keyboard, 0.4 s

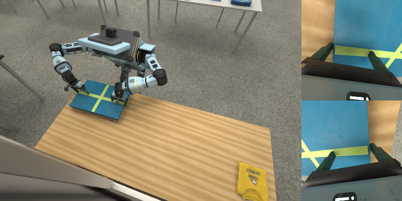R -623 1067 775, 20 97 -10, -93 22 28, 107. L -289 1071 672, -20 98 3, -93 -20 29, 110. Base. Camera 1136, -2 84 54, 100 2 0

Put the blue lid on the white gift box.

R> a6 f5 w2 L> d7 f4 s2 x1
